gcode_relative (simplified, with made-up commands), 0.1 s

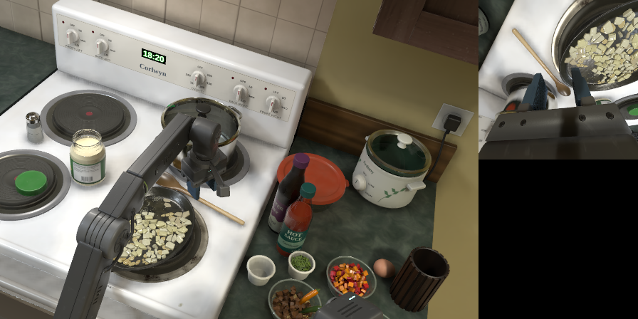R 488 -138 159, 8 -4 -100, -78 62 -9, 42. Camera -393 -292 1060, 75 7 -66, 23 -96 16

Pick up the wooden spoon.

G91 G1 X12.8 Y0.3 Z-12.9 A-0.2 B-0.2 C3.5 S41.5
